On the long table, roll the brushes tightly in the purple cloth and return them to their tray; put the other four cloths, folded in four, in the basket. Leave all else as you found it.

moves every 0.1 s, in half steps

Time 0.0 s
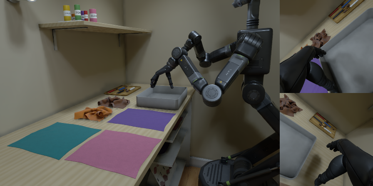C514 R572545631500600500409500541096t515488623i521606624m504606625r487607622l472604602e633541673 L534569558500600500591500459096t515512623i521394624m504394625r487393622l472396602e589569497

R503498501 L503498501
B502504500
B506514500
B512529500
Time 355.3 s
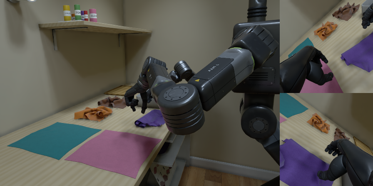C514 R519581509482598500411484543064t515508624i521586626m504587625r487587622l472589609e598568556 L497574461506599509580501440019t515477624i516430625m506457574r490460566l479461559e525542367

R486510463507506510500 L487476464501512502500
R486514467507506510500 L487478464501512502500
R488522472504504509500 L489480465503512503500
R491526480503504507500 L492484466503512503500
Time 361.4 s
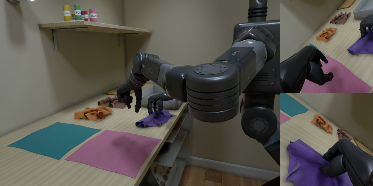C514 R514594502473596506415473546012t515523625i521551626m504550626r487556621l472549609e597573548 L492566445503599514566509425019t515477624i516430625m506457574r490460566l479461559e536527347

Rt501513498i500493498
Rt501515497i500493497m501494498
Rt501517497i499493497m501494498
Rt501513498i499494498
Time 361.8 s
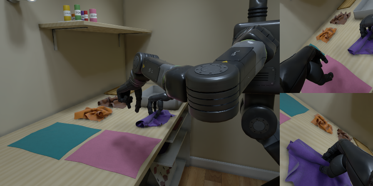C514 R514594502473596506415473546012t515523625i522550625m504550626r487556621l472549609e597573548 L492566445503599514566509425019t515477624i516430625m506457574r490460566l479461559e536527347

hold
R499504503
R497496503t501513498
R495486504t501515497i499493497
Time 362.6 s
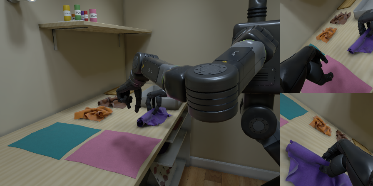C514 R512589503474596506415474546011t515524625i523550626m504550627r487556621l472549609e594571548 L492566445503599514566509425019t515477624i516430625m506457574r490460566l479461559e536527347

R492462506
R492462506
R492464506e477484503
R493466505
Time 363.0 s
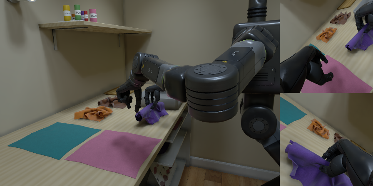C514 R510581504474596506415474546011t515524625i523550625m503550627r487556621l472549609e591569548 L492566445503599514566509425019t515477624i516430625m506457574r490460566l479461559e536527347

R493468505
R495472504
R495474504
R497482503
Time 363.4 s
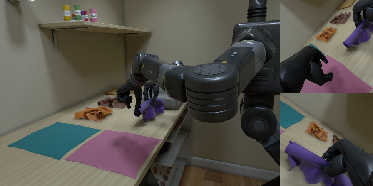C514 R509576504474596506415474546011t515524625i523550625m503550627r487556621l472549609e588567548 L492566445503599514566509425019t515477624i516430625m506457574r490460566l479461559e535527347

hold
hold
hold
hold
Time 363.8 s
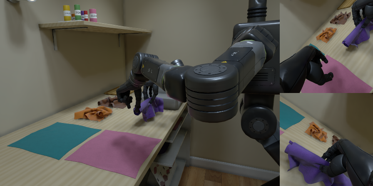C514 R508575504474596506415474546011t515524625i523550625m503550627r487556621l472549609e587567548 L492566445503599514566509425019t515477624i516430625m506457574r490460566l479461559e535527347

hold
hold
hold
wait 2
R502480510
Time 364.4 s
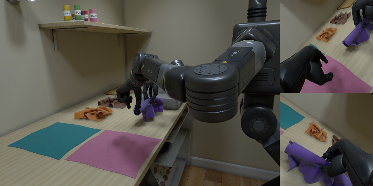C514 R508575504474596506415474546011t515524625i523550625m503550627r487556621l472549609e587567548 L492566445503599514566509425019t515477624i516430625m506457574r490460566l479461559e535527347

R504462520501502502500
R505450526502504504500
R508452529
R510452533501506502500
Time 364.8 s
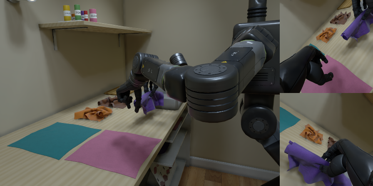C514 R509566510472596507416472547011t515524625i523550625m503550627r487556621l472549609e586564550 L492566445503599514566509425019t515477624i516430625m506457574r490460566l479461559e535527347

R513456540502508504500e497478523
R517464549502510504500
R521472558503512503500
R526482565503514501500
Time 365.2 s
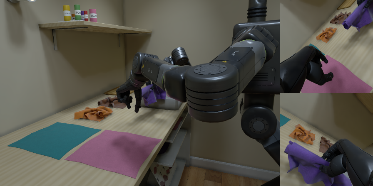C514 R512559520471595511421470553011t515524625i523550625m503550627r487556621l472549609e587561556 L492566445503599514566509425019t515477624i516430625m506457574r490460566l479461559e536527347

R529488568503516501500
R531494572501516502500
R532496573501518502500e540494537
R533498575503518501500e543492538
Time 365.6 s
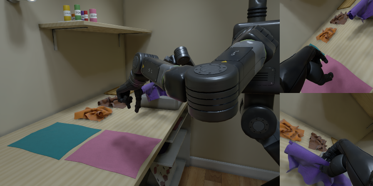C514 R518558533471595514427469560011t515524625i523550625m503550627r487556621l472549609e595560563 L492566445503599514566509425019t515477624i516430625m506457574r490460566l479461559e536527347

R533496577503520501500e544492536
R533496577503520501500e546492537
R533498575503518501500
R533498575503518503500
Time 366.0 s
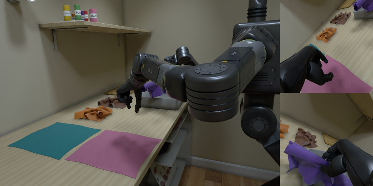C514 R525558550473594520437467570011t515524625i523550625m503550627r487556621l472549609e604558570 L492566445503599514566509425019t515477624i516430625m506457574r490460566l479461559e536527347

R533496577502518504500
R532496573501518502500
R530498570503518501500
R529498566503516501500
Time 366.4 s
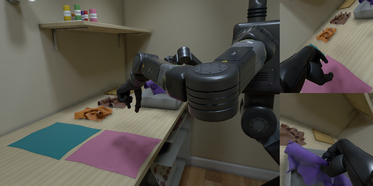C514 R531558565474593525446465577011t515524625i523550625m503550627r487556621l472549609e614557575 L492566445503599514566509425019t515477624i516430625m506457574r490460566l479461559e536527347

R527498562503516501500e541482524
R525496559503514501500
R525496557503514501500
R523498553501514502500
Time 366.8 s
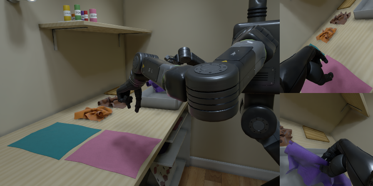C514 R536558577476593528455464581011t515524625i523550625m503550627r487556621l472549609e622553579 L492566445503599514566509425019t515477624i516430625m506457574r490460566l479461559e536527347

R521498550501512502500
R521498550501512502500
R519498544503510501500
R512498528502508499500
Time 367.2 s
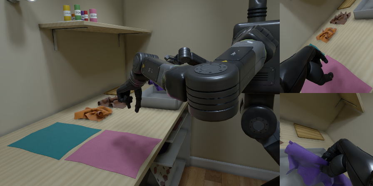C514 R540558587478592531461462584011t515524625i523550625m503550627r487556621l472549609e628551581 L492566445503599514566509425019t515477624i516430625m506457574r490460566l479461559e536527347

R505498511500504500500
hold
hold
hold
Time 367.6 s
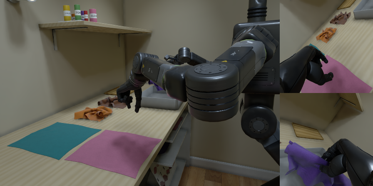C514 R540558587478593531462463585011t515524625i523550625m503550627r487556621l472549609e628551581 L492566445503599513566509425019t515477624i516430625m506457574r490460566l479461559e536527347

hold
B500499502
B497492513
B492480530
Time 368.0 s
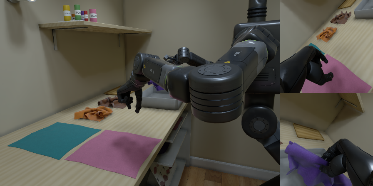C514 R538557586477592531460463584011t515524625i523550625m503550627r487556621l472549609e627551582 L493567443503599514567508427019t515477624i516430625m506457574r490460566l479461559e538527347

R506498504 B489469547
B488465554
B488467550
B491476536
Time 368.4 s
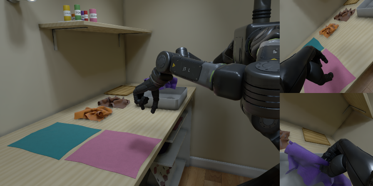C514 R531558587473593526449463577011t515524625i523550625m503550627r487556621l472549609e619551593 L508566438500599513577509437019t515477624i516430625m506457574r490460566l479461559e564527348

B496489517
B500498504
B500501500
B500500502
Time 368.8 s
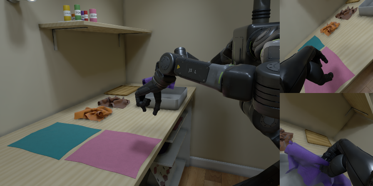C514 R528557584473592526447463576011t515524625i523550625m503550627r487556621l472549609e616551596 L508567436500599514579508439019t515477624i516430625m506457574r490460566l479461559e570527349

B499499503
B499497504
B498496505
B498496506
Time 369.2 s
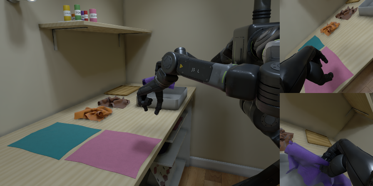C514 R528557585472593526446463575011t515524625i523550625m503550627r487556621l472549609e616551596 L510566436500599514579508440019t515477624i516430625m506457574r490460566l479461559e572527349

B498496507
B498495507
B498494508
B498494509
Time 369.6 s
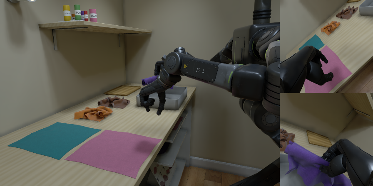C514 R527557584472592525444463574011t515524625i523550625m503550627r487556621l472549609e615551598 L512566435500599514581509441019t515477624i516430625m506457574r490460566l479461559e576527350

B498494510
B497493511
B497492512
B497492512
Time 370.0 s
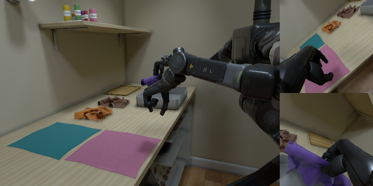C514 R525557584471592524442463572011t515524625i523550625m503550627r487556621l472549609e612551600 L515566434499599514583509444019t515477624i516430625m506457574r490460566l479461559e582527351

B497492512
B497492513
B496491514
B496491515
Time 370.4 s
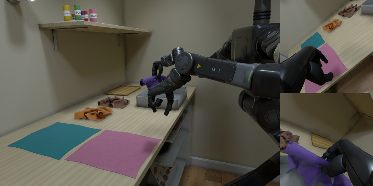C514 R523557583470593523439463570011t515524625i523550625m503550627r487556621l472549609e609551603 L519566433499599514585508448019t515477624i516430625m506457574r490460566l479461559e588527352

B496490515
B497490515
B496490515
B496490516
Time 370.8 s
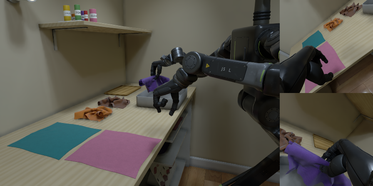C514 R521557582469593522436463567011t515524625i523550625m503550627r487556621l472549609e606551606 L523566432498599514587509451019t515477624i516430625m506457574r490460566l479461559e596527355

B496490516
B496490516
B496490516
B496490516
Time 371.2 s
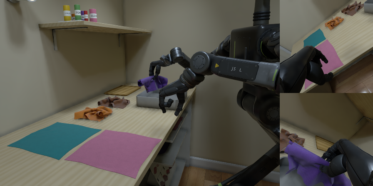C514 R518557581468593520433463564011t515524625i523550625m503550627r487556621l472549609e602551608 L528566431497599513589509455019t515477624i516430625m506457574r490460566l479461559e605527357

B496489517
B496489517
B496490516
B496490515
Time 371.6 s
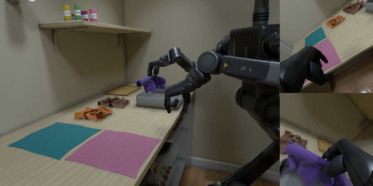C514 R516557579467593518430463561011t515524625i523550625m503550627r487556621l472549609e598551611 L533566430497599513591509460019t515477624i516430625m506457574r490460566l479461559e613527360

B496490516
B496490516
B496490515
B496490515
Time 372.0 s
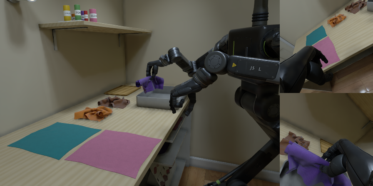C514 R513557578466592517427463557011t515524625i523550625m503550627r487556621l472549609e594551613 L538566430496599513593509464019t515477624i516430625m506457574r490460566l479461559e621527364

B496491515
B497491514
B497492513
B497492513
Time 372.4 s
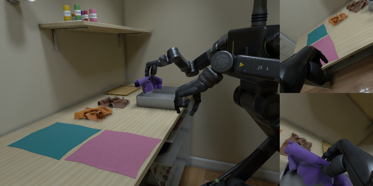C514 R511557576465593515425463554011t515524625i523550625m503550627r487556621l472549609e591551615 L542566430495599513595509468019t515477624i516430625m506457574r490460566l479461559e628527367

B497492512
B497492511
L501498502 B497493511
B497494510
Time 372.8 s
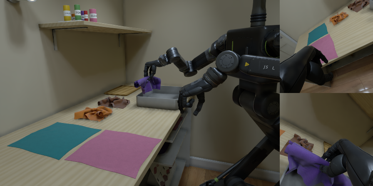C514 R510557575465593514423463552011t515524625i523550625m503550627r487556621l472549609e588551617 L545566430495599513596508472019t515477624i516430625m506457574r490460566l479461559e633527370

B497494510
B498494509
B498495508
B498496507
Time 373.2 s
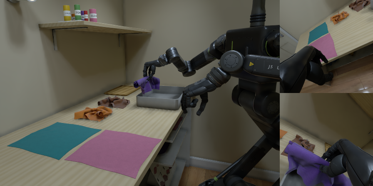C514 R509557574464592513422463550011t515524625i523550625m503550627r487556621l472549609e585551618 L547566430495599513596509474019t515477624i516430625m506457574r490460566l479461559e637527372

B499496506
B499497505
B499497504
B499498503
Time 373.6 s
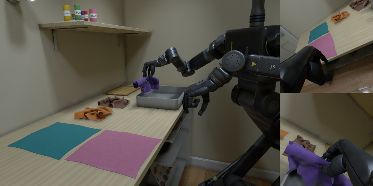C514 R508557574464593513421463549011t515524625i523550625m503550627r487556621l472549609e584551619 L549566430494599513597509475019t515477624i516430625m506457574r490460566l479461559e640527374

B499498502
hold
B500499502
B498494510
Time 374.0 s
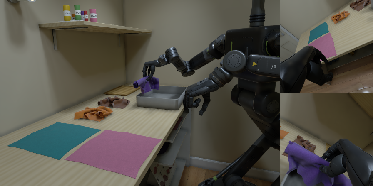C514 R508557574464592513421463548011t515524625i523550625m503550627r487556621l472549609e583551619 L550566430494599513597509476019t515477624i516430625m506457574r490460566l479461559e641527374

B494484525
B490474541
B487465554
B486458563
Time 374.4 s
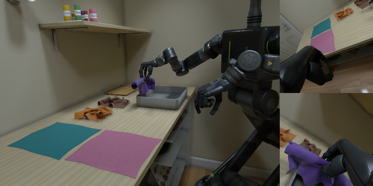C514 R502557568463592508415463537011t515524625i523550625m503550627r487556621l472549609e574551623 L563566431493599512599508489019t515477624i516430625m506457574r490460566l479461559e657527385

B485454569
B485454571
B485456568
B487461560
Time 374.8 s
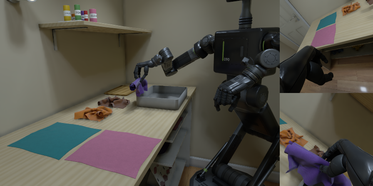C514 R496557560462592501410463521011t515524625i523550625m503550627r487556621l472549609e553551626 L580566436491599510599509507019t515477624i516430625m506457574r490460566l479461559e684527411

B489469548
B492478534
B496489518
hold
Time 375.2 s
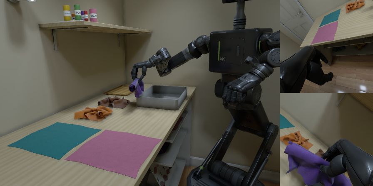C514 R492557555462593497408463511011t515524625i523550625m503550627r487556621l472549609e543551626 L589566441490599509598509518019t515477624i516430625m506457574r490460566l479461559e696527427

hold
hold
hold
hold
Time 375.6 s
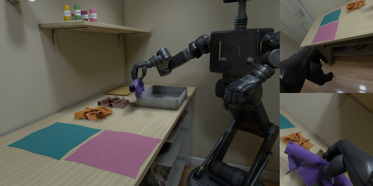C514 R492557554462592497408463511011t515524625i523550625m503550627r487556621l472549609e543551626 L589566440490599509598509518019t515477624i516430625m506457574r490460566l479461559e696527427

hold
hold
hold
R501498502
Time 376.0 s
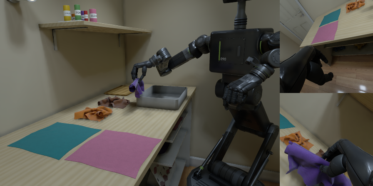C514 R492557554462593497408463511011t515524625i523550625m503550627r487556621l472549609e543551626 L589566440490599509598509518019t515477624i516430625m506457574r490460566l479461559e696527427

R498498520501502502500
R493498540
R493498553502504504500
R492500556500504504500
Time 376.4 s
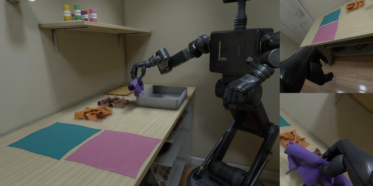C514 R491557561461592498409461513011t515524625i523550625m503550627r487556621l472549609e545548633 L589566440490599509598509518019t515477624i516430625m506457574r490460566l479461559e696527427

R492500556502504504500
R492500556502504504500
R491498559502504504500
R490500563502506504500e523438562
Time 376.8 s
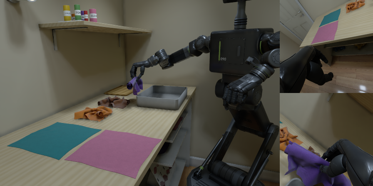C514 R489558574458591500410458515011t515524625i523550625m503550627r487556621l472549609e550541645 L589566440490599509598509518019t515477624i516430625m506457574r490460566l479461559e696527427

R489500566502506504500
R489500566502506504500
R490498563502504504500
R491498559502504504500e504326529
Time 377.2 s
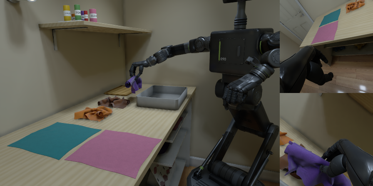C514 R487558587455590502412456518011t515524625i523550625m503550627r487556621l472549609e554522656 L589566440490599509598509518019t515477624i516430625m506457574r490460566l479461559e696527427

R491498559502504504500e498302501
R489498570502506504500e506328484
R488498577502508504500e518374486
R486498583502508506500e522410490
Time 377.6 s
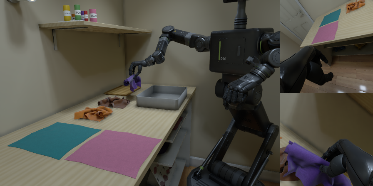C514 R484559602453588505414453521011t515524625i523550625m503550627r487556621l472549609e555488655 L589566440490599509598509518019t515477624i516430625m506457574r490460566l479461559e696527427

R485504585502508506500
R483500586502506506500
R481502582502506506500
R479504581503506507500
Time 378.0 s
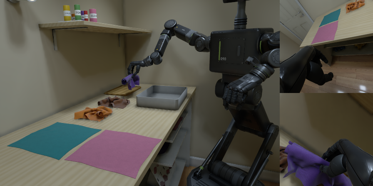C514 R481559617450586508417450523011t515524625i523550625m503550627r487556621l472549609e560478655 L589566440490599509598509518019t515477624i516430625m506457574r490460566l479461559e696527427

R476506580503506507500
R474506581503506507500e507494501
R474506577503506507500e502498499
R475508574505506507500
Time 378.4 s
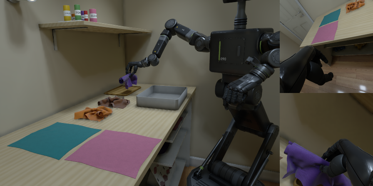C514 R476561634446584511420445526011t515524625i523550625m503550627r487556621l472549609e562476655 L589566440490599509598509518019t515477624i516430625m506457574r490460566l479461559e696527427

R475508572505506507500
R474508570503504507500
R477508567503504507500
R478506564503504507500
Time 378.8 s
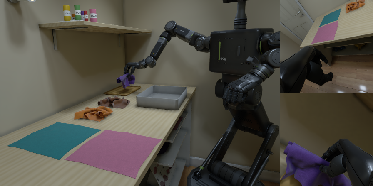C514 R470563648443581515424441527011t515524625i523550625m503550627r487556621l472549609e562479657 L589566440490599509598509518019t515477624i516430625m506457574r490460566l479461559e696527427

R479506562502506506500
R477508558502504506500e492518501
R477508553502504506500
R478514549504504505500
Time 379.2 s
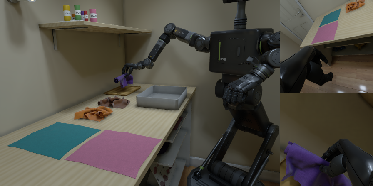C514 R465565662440578518427437528011t515524625i523550625m503550627r487556621l472549609e561483658 L589566440490599509598509518019t515477624i516430625m506457574r490460566l479461559e696527427

R475518543502504506500
R473524538502502506500
R473528529502502506500
R472534521502502506500
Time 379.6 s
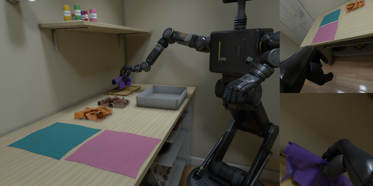C514 R459571670438575520430434528011t515524625i523550625m503550627r487556621l472549609e559492659 L589566440490599509598509518019t515477624i516430625m506457574r490460566l479461559e696527427

R479526511
R489512505
hold
hold
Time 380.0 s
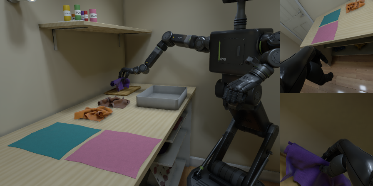C514 R457574671437575521431434528011t515524625i523550625m503550627r487556621l472549609e557498659 L589566440490599509598509518019t515477624i516430625m506457574r490460566l479461559e696527427

R503496497501500502500
hold
hold
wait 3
R500496496
